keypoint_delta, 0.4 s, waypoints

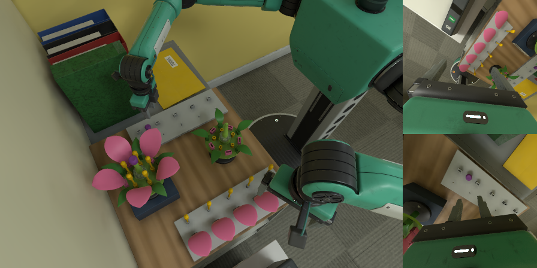R -192 758 530, 1 100 0, 24 0 97, 37. L 179 558 139, 0 100 0, -82 0 58, 110. Base. Camera 1716, -1 87 50, 100 1 0

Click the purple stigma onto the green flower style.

R469592511502499497493500499 L500500500 B500500500
